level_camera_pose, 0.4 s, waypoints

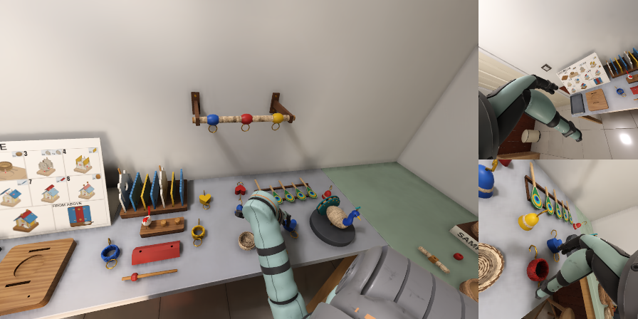R 167 538 357, 20 97 -17, 64 0 77, 81, tips 12 -8 104, 18 86 105, 3 87 105. L -376 -34 34, 0 100 0, 66 0 -75, 81, tips 13 10 103, 18 -89 104, 3 -89 105. Base. Head -41 31. Camera 600, 4 58 81, 100 -7 0
R542635339520597483564500577081t500500500i500500500m500500500 L406491259500600500566500425081t500500500i500500500m500500500 B500500500 E500500

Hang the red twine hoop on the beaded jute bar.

R542640339520597483564500577060t500513501i500491500m500488500 E501500
